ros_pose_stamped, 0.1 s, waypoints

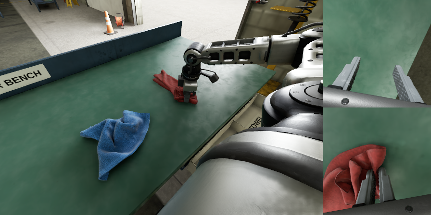R 363 -451 238, 5 -5 -100, -64 76 -6, 8. L 372 273 431, 0 0 -100, -100 -1 0, 59. Base. Head -43 46. Camera 99 -54 657, 51 -48 -72, -68 -73 0
right_pose: {position: {x: 0.3627, y: -0.4512, z: 0.2383}, orientation: {x: -0.344, y: 0.938, z: -0.029, w: 0.014}}
right_gripper: {position: 0.0083}
left_pose: {position: {x: 0.3719, y: 0.2731, z: 0.4306}, orientation: {x: -0.712, y: 0.702, z: 0.001, w: 0.000}}
left_gripper: {position: 0.0587}
base: {forward: 0.0000, left: 0.0000, turn_left: 0.000}
head: {pan: -0.751, tilt: 0.799}

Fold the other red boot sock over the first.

right_pose: {position: {x: 0.3627, y: -0.4512, z: 0.2483}, orientation: {x: -0.348, y: 0.937, z: -0.022, w: 0.007}}
right_gripper: {position: 0.0085}
left_pose: {position: {x: 0.3731, y: 0.2722, z: 0.4301}, orientation: {x: -0.712, y: 0.703, z: 0.007, w: -0.005}}
base: {forward: 0.0002, left: 0.0000, turn_left: 0.000}
head: {pan: -0.742, tilt: 0.802}
